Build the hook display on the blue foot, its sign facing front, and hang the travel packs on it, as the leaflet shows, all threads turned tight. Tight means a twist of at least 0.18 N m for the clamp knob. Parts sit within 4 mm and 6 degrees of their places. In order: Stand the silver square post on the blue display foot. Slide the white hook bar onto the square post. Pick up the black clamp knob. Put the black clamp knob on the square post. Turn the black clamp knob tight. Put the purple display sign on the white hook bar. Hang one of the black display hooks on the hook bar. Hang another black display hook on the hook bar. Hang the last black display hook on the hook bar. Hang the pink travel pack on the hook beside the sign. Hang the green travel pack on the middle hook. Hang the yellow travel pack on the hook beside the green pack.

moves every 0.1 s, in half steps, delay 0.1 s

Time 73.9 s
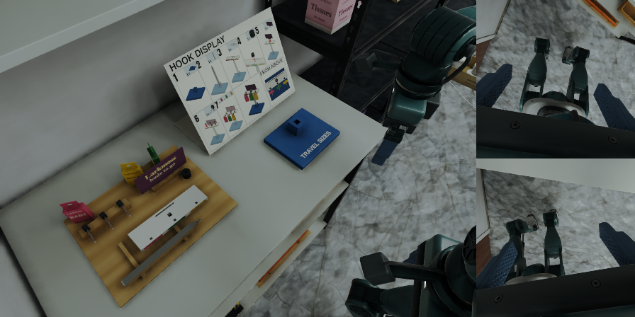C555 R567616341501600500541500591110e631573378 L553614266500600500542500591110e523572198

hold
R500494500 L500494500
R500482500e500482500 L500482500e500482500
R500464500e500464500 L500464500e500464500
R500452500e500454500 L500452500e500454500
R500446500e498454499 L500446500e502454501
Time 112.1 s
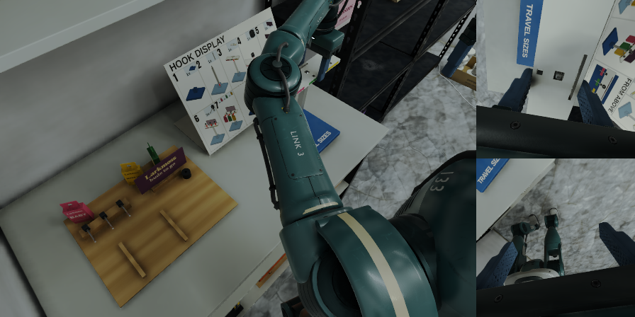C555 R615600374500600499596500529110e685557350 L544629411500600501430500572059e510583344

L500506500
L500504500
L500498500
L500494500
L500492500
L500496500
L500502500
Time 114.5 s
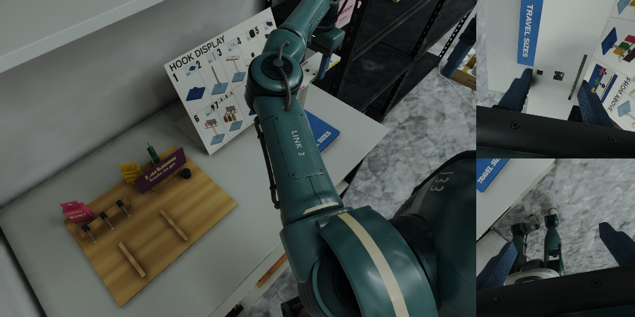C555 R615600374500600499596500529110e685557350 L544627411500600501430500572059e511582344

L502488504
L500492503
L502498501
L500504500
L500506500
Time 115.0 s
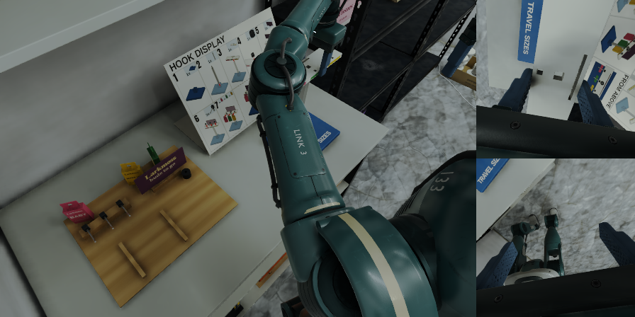C555 R615600374500600499596500529110e685557350 L544626412501600501430500571059e512581344

L500506500
L500504500
L500504500
L500506500
L500508500
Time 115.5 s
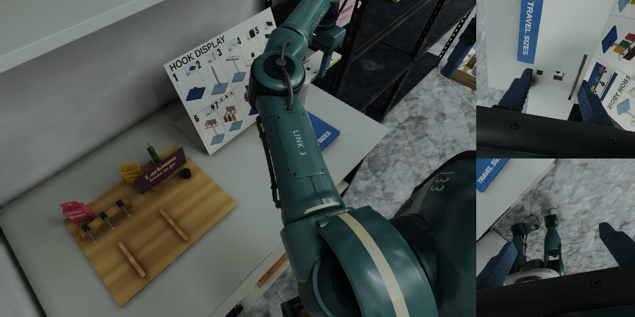C555 R615600374500600499596500529110e685557350 L545627412501600501430500571059e512582344

L500506500
L498506499
L498506499
L500508500
L502508501
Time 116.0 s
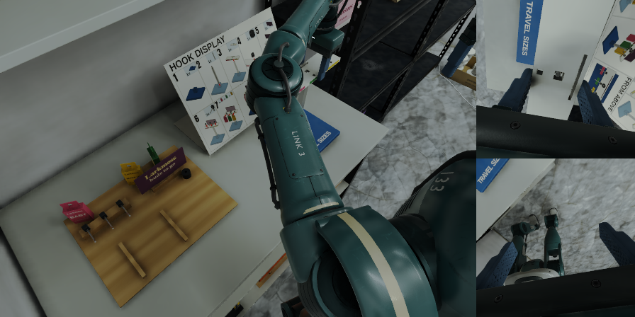C555 R615600374500600499596500529110e685557350 L544629412501600501430500571059e511583344

L503510500
L501510498
L500510500
L499510502
hold
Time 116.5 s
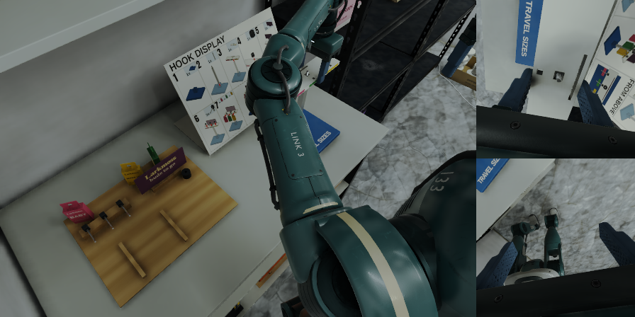C555 R615600374500600499596500529110e685557350 L545632412501600501430500571059e511584344

L500504500
hold
hold
L500500500
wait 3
L500500500500500500510
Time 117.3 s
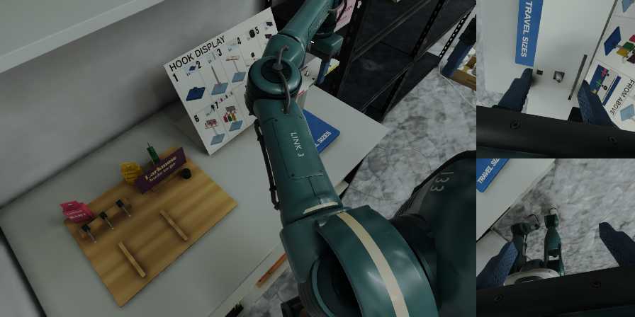C555 R615600374500600499596500529110e685557350 L544632412501600501430500571059e511584344

L500500500500500500507
hold
hold
L500498500
L500484500
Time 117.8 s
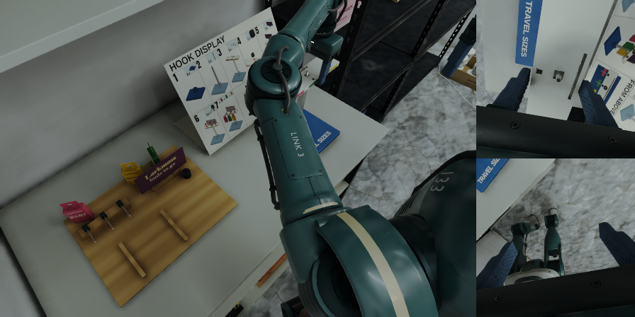C555 R615600374500600499596500529110e685557350 L544632412501600501430500571066e511584344

L500464500
L498440499500494500500
L495422496500486500500
L492412491500474500500
L486412483500466500500
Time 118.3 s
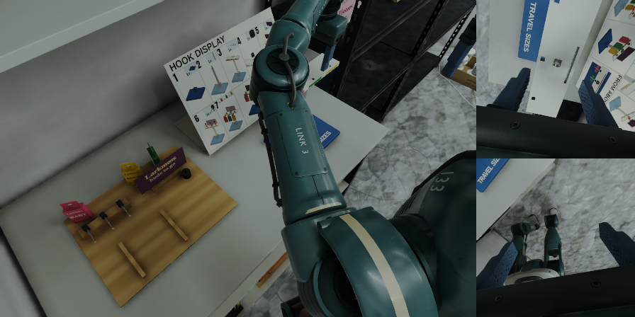C555 R615600374500600499596500529110e685557350 L544619412501600501425500566066e513579344

L477426472500462500500
L472448462500462500500
L461474450500462500500
L454500440500464500500
L449526430498466499500
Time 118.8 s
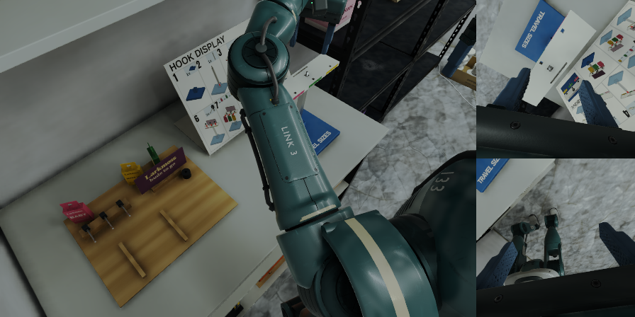C555 R615600374500600499596500529110e685557350 L537605402500600502407500538066e504570339

L448546426497470500500
L446562425497474500500
L449568427498476499500
L449570427498476499500
L448568429498478499500
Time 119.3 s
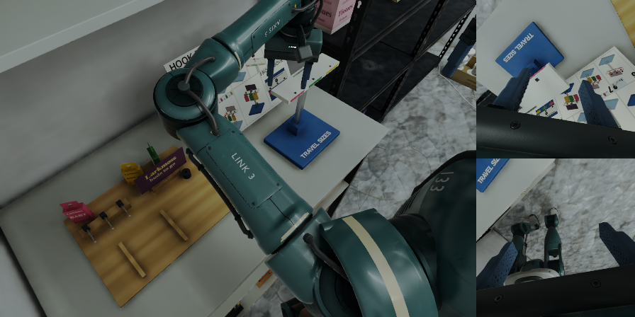C555 R615600374500600499596500529110e685557350 L523618383500600502401500513066e479576326

L448568429497478500500
L451566428499478502500
L451566428500478500500
L449568427498478499500
L449566430498478499500
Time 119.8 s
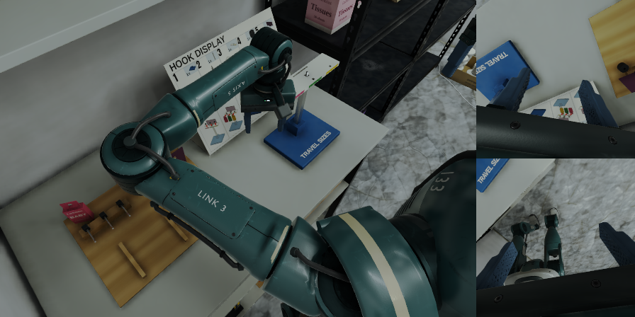C555 R615600374500600499596500529110e685557350 L510635364500600501400500493066e462585309

L449566430499478502500e461522419
L446566435499476502500
L439566439500474500500
L427566456498470499500
L419562475497468500500
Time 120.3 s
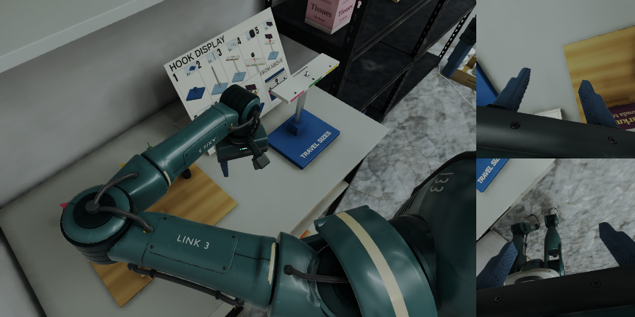C555 R615600374500600499596500529110e685557350 L495653347500600501404501471066e453592288

L411552502499468502500
L408540527500468500500
L410528549500468500500
L417518566500472500500
L422512575500474503500e510498553
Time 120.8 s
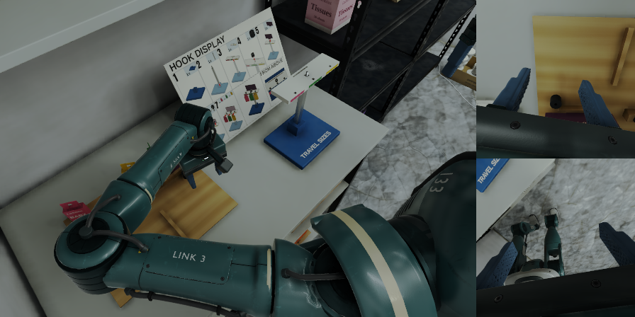C555 R615599374500600499596500529110e685557350 L472664353501600500417501444066e451597280

L428514575500476503500e514498560
L439528564502480501500
L457546547500486500500
L478550529
L493544515502498501500
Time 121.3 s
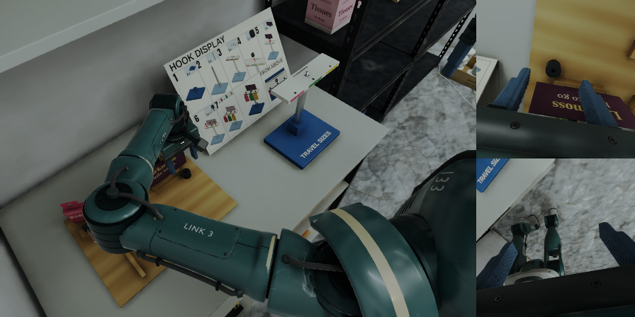C555 R615600374500600499596500529110e685557350 L456672368501600499428500430066e454599294

L499528504
hold
hold
hold
L502516501500500500481
L503532500500500497500
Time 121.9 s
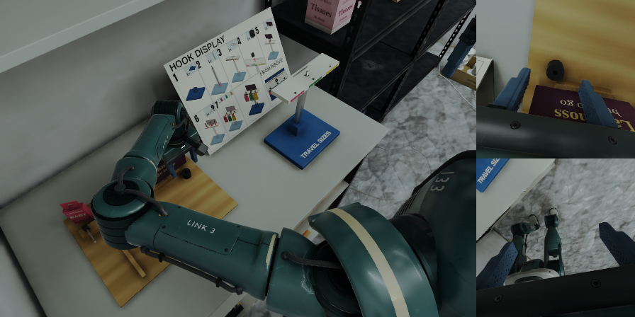C555 R615600374500600499596500529110e685557350 L456677369500600500428500430066e455601296

L501538498
L500532500
L500518500
L500508500
L500500500
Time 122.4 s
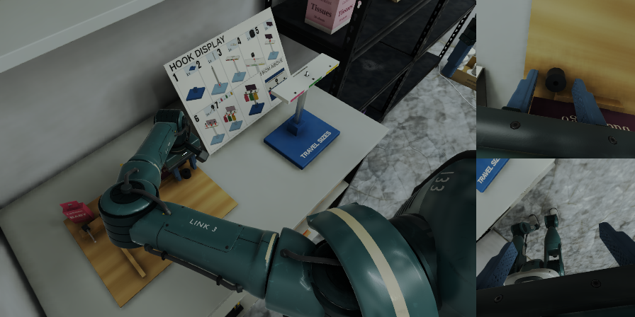C555 R615600374500600499596500529110e685557350 L456684369502600500428501430047e456604298

hold
L500500500500500500460
L500500500500500500460
L500500500500500500460
L500500500500500500465
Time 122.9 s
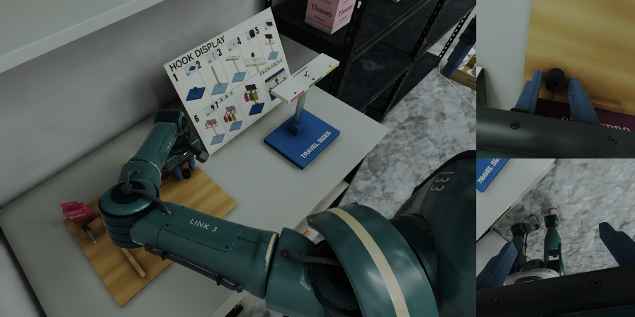C555 R615600374500600499596500529110e685557350 L456684369501600500428501430031e456605298

hold
hold
L500496500
L501478498
L503456497
L511432491
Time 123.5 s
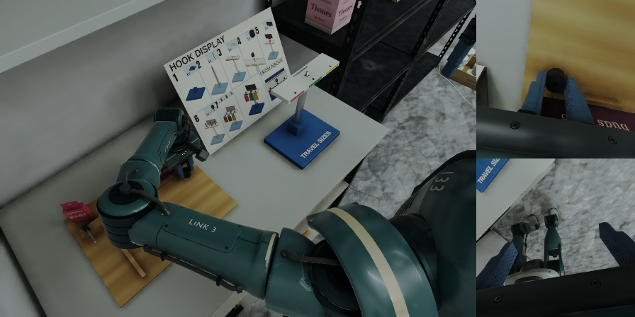C555 R615600374500600499596500529110e685557350 L456682369501600500428501430026e456604297

L520418483
L528408471
L534404463
L538404462e491464461
L540402463
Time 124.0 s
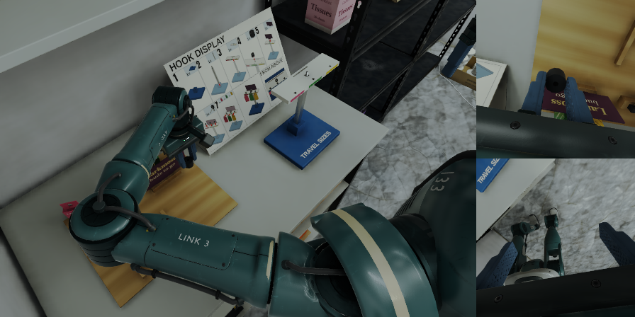C555 R615600374500600499596500529110e685557350 L463659362501600501428501430026e453597289

L540406466
L545404470
L554408480
L562412495
L572422515
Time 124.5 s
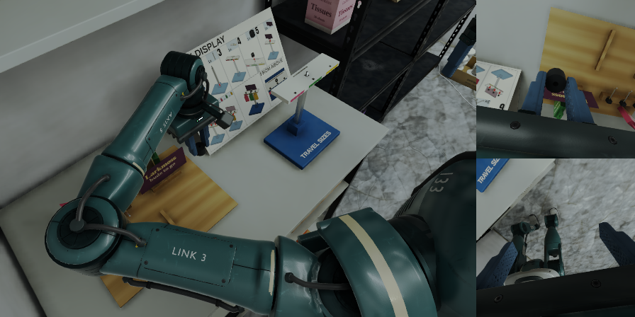C555 R615599374500600499596500529110e685557350 L475634355501600501428501430026e452589283

L579432531500498500500
L584448546e528462574
L584462559500500500500e537462582
L582476568
L581482575
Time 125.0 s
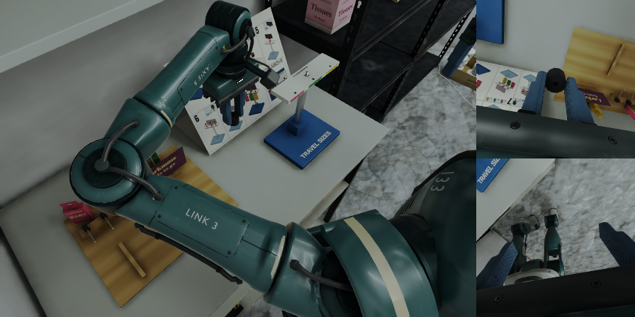C555 R615600374500600499596500529110e685557350 L496620365501600500428500430026e458580299

L579486576
L579488576
L579490576
L579488576
L581488578
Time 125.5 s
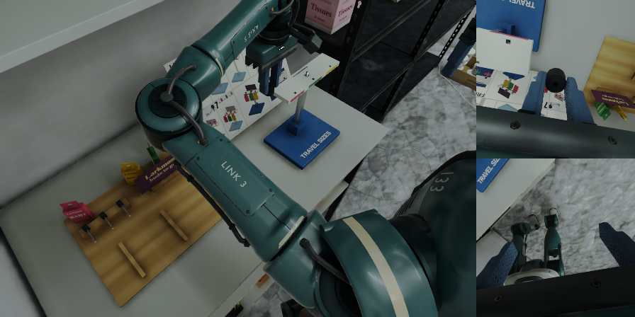C555 R615600374500600499596500529110e685557350 L516617385501600500428500430026e474576321

L581486578
L579488576
L574490574
L561502561503500503500
L546516548
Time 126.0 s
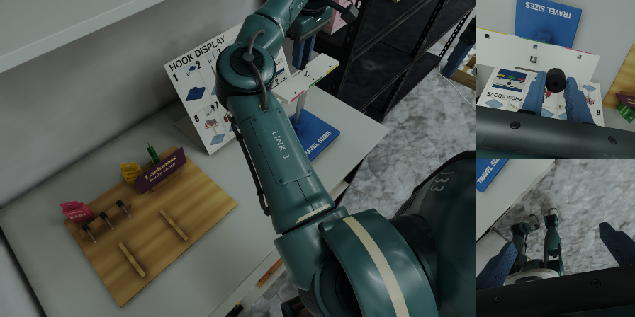C555 R615600374500600499596500529110e685557350 L537614404501600499428500430026e499574338

L528530529
L513534516
L503524505
L499510502
hold
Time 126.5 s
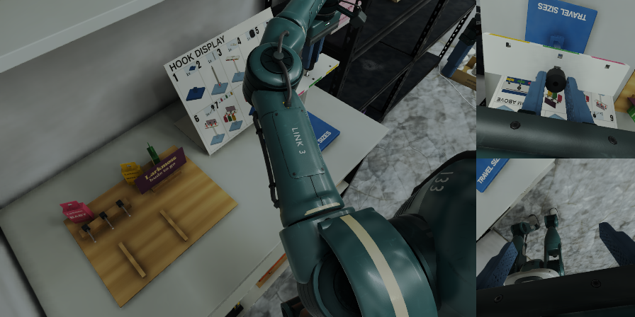C555 R615600374500600499596500529110e685557350 L542620410500600500428500430026e510577343

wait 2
L498504499
L498508499498500499500
L498512499
L500510500
L500508500
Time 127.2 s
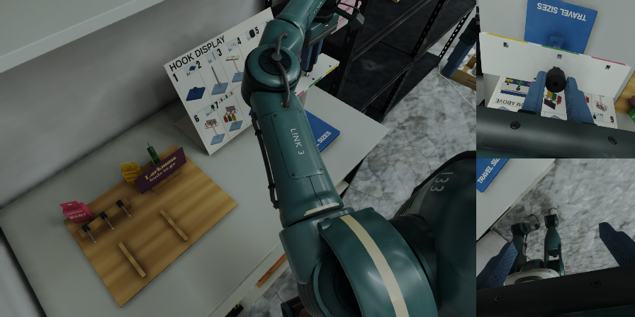C555 R615600374500600499596500529110e685557350 L542621410501600500428500430026e509578343

L501508498
L503508497
L503510497
L501508498
L499506502
